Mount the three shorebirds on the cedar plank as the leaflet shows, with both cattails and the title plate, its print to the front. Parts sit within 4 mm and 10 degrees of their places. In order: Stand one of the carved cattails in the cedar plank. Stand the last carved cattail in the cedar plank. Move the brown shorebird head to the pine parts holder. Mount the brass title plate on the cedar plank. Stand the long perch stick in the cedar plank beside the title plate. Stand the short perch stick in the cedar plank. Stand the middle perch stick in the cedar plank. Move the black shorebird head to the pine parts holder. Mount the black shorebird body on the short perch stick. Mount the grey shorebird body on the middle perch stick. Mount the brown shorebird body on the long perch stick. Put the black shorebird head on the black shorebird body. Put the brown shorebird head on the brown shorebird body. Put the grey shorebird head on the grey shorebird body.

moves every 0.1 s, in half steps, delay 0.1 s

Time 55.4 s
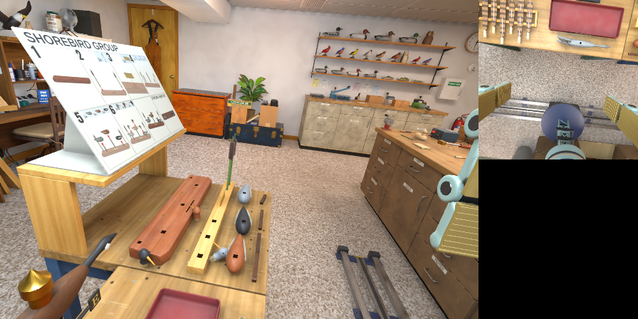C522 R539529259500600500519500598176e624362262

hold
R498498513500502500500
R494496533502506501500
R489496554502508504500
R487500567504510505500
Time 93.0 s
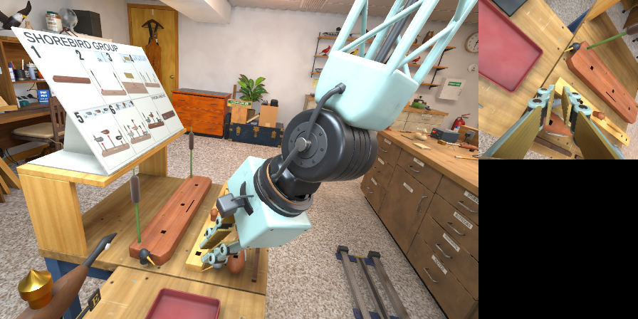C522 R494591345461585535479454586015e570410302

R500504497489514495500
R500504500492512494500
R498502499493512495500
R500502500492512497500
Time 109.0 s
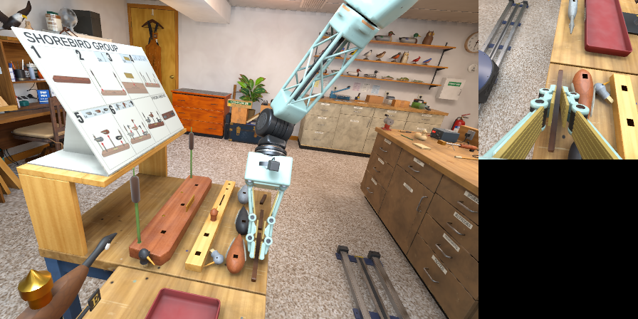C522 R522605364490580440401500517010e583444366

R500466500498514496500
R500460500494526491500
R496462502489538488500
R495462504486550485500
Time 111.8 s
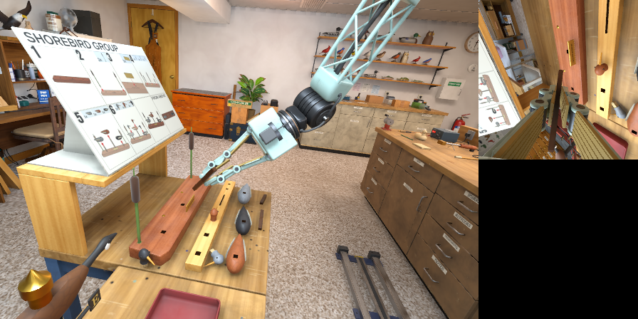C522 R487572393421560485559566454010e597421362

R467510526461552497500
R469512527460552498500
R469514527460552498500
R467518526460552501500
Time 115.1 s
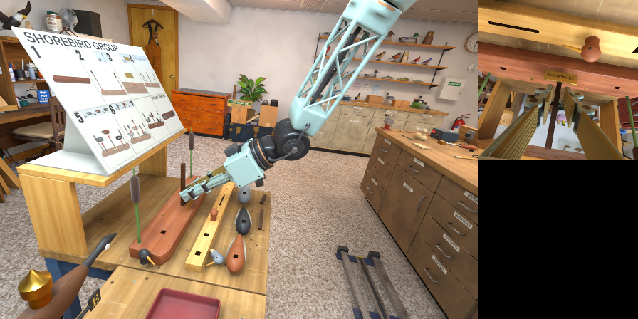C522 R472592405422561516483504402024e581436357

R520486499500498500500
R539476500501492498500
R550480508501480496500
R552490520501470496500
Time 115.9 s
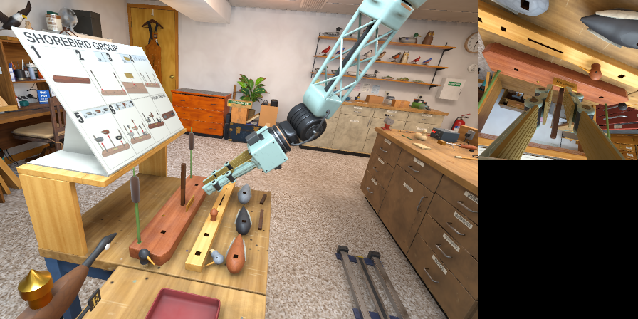C522 R491588412425565494514507401024e597432371

R556502535503462492500
R558504536503462492500
R561504538501460491500
R568506546501456491500
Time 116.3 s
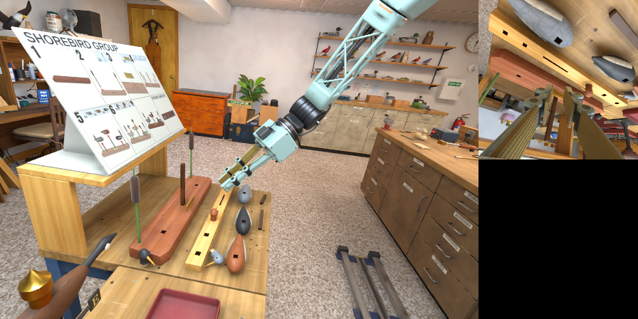C522 R503588420433570475542508409024e605437381

R575506550502452490500
R582510553504446488500
R591512559504440488500
R591514559504442488500
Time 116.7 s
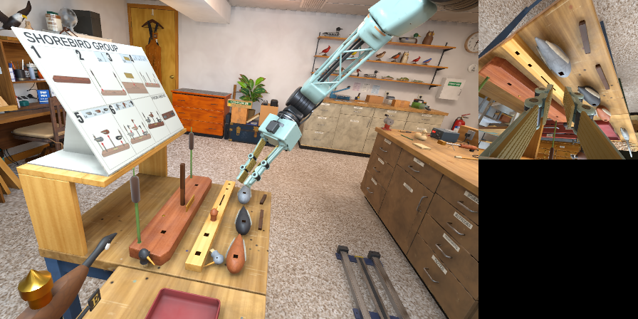C522 R519589430450575457570506429024e610447390

R581516552504448488500
R561518538504458491500
R543522526502468494500
R525516513501480496500
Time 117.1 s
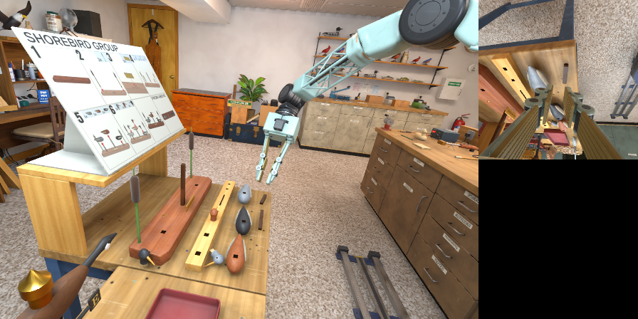C522 R535592441474579445591501458024e611465399

R508508506
hold
hold
hold
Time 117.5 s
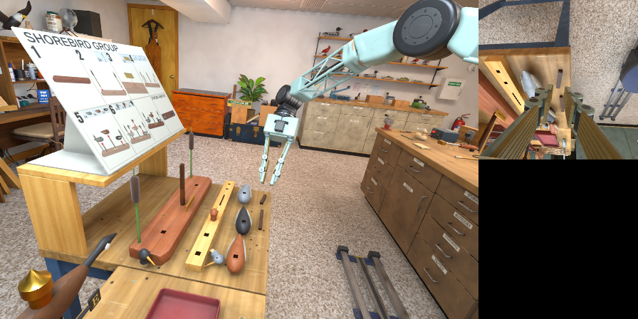C522 R537594442478580444593500464024e610471400

hold
hold
hold
hold
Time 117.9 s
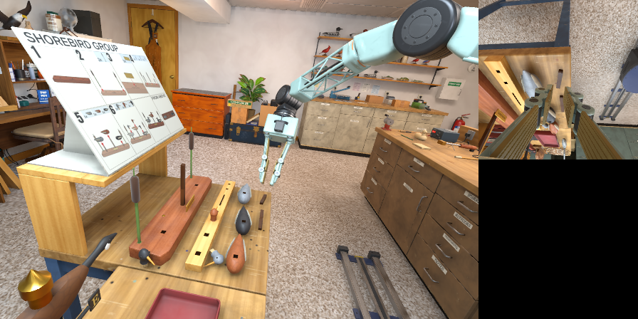C522 R537594442478580444593500464024e610471400

hold
hold
hold
hold
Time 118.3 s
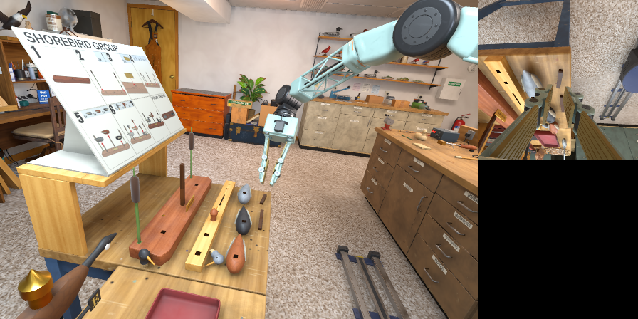C522 R537594442478580444593500464024e610471400

hold
hold
hold
hold
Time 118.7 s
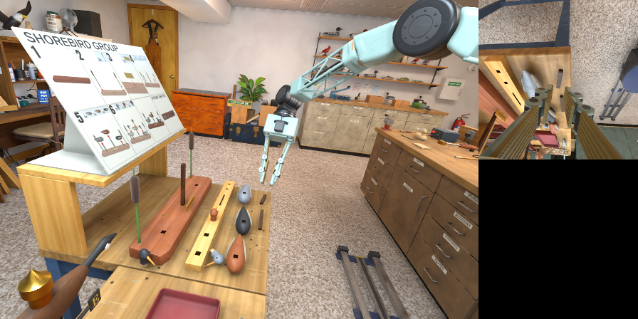C522 R537594442478580444593500464024e610471400

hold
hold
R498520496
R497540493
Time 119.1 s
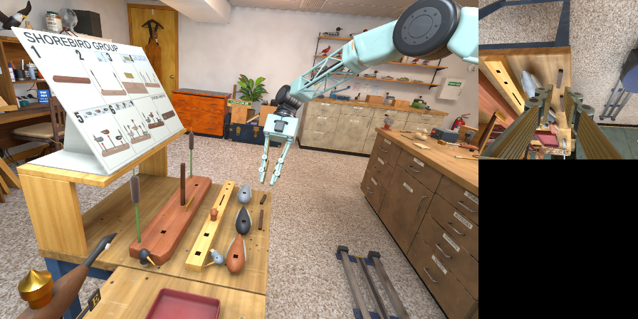C522 R537595442478580444593500464024e610472400

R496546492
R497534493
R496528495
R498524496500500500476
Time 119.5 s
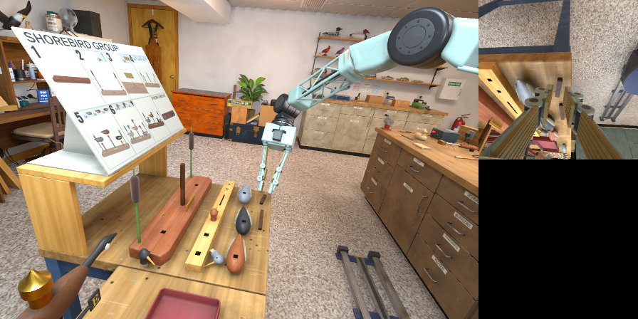C522 R536603440478580444593500464024e609477401

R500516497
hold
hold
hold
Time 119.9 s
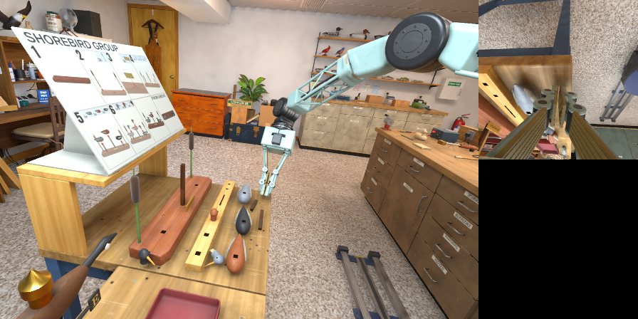C522 R536605440478580443593500464000e608478401

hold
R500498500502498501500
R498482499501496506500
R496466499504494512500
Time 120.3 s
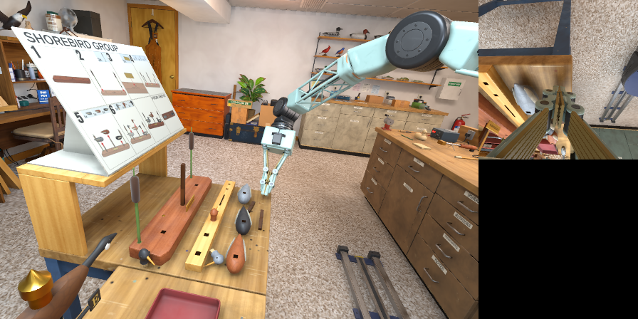C522 R536604439478579444594502465000e609477401

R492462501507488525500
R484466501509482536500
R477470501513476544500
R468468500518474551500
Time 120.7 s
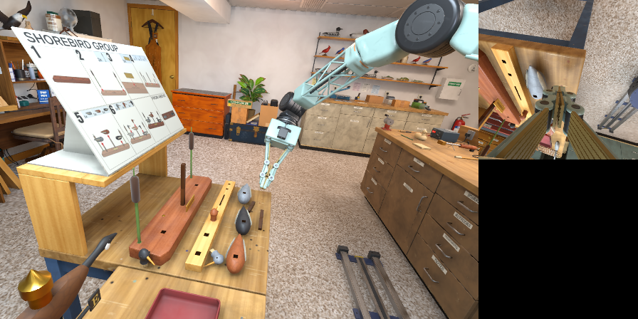C522 R534597440468577445594523476000e611470400

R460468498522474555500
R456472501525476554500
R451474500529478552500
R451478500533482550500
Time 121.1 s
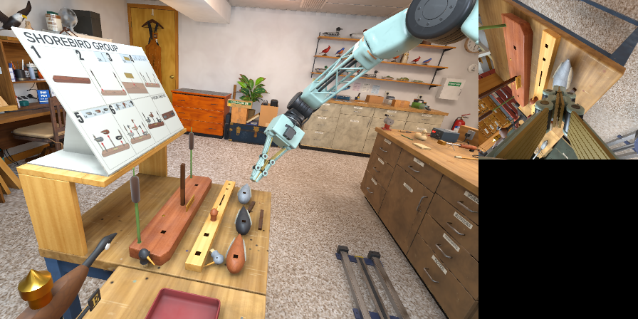C522 R525591439449570450580560502000e615462400

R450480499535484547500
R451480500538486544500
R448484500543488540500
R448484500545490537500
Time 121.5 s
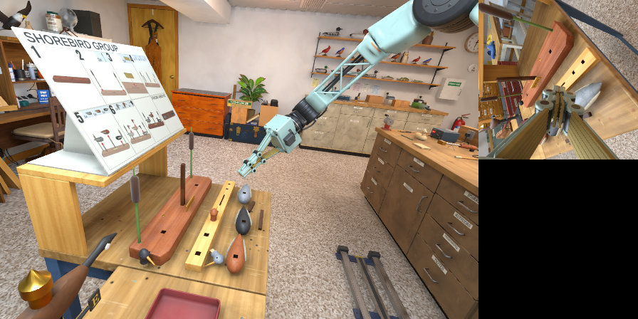C522 R512586439430561462550579535000e615454397

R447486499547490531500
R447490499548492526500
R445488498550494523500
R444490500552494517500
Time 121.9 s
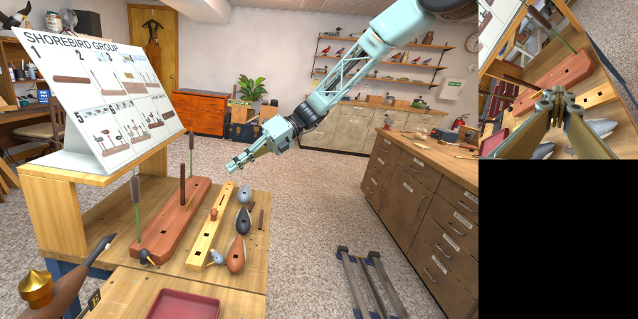C522 R502584439421556476532572562000e612450393

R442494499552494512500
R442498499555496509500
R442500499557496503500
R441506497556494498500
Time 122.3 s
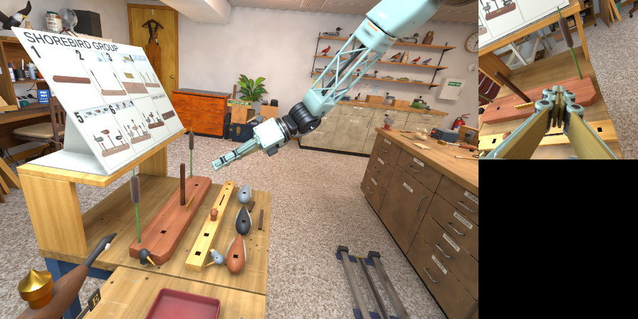C522 R488583439417555496521539590000e603444384

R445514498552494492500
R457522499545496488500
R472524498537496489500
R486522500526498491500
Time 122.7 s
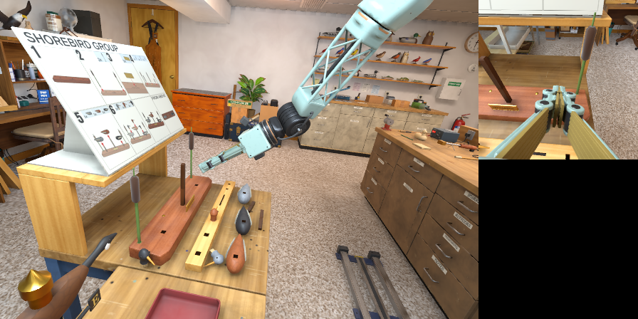C522 R479586439420559509517508598000e596443377

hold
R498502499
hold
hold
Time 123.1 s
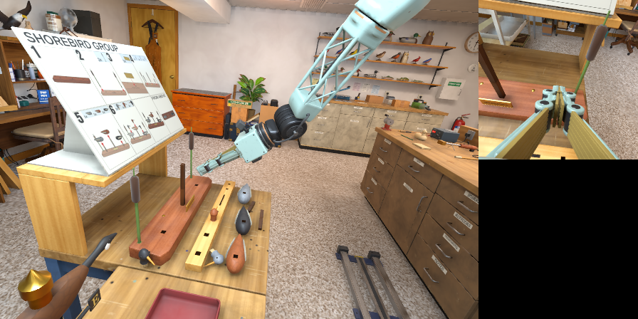C522 R478588439421560514517500599000e593443375

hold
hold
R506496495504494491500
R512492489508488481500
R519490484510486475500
